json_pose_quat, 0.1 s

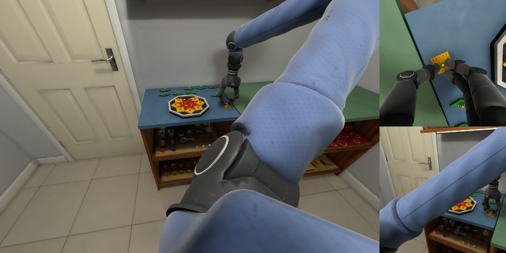R 231 -926 812, 0 0 -100, 96 27 0, 8, tips 0 -17 177, 15 14 179, -15 13 178. Base. Head -64 39. Camera 88 -85 1271, 34 -69 -63, -90 -44 0
{"arm": {"position": [0.231, -0.926, 0.812], "rotation": [0.001, 0.603, 0.798, 0.001], "gripper": 0.008, "thumb": [0.000, -0.017, 0.177], "index": [0.015, 0.014, 0.179], "middle": [-0.015, 0.013, 0.178]}, "base": [0.000, 0.000, 0.000], "head": [-1.112, 0.680]}

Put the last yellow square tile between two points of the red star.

{"arm": {"position": [0.231, -0.926, 0.811], "rotation": [0.002, 0.603, 0.798, 0.001], "gripper": 0.000, "thumb": [0.000, -0.014, 0.177], "index": [0.015, 0.013, 0.179], "middle": [-0.015, 0.007, 0.178]}}
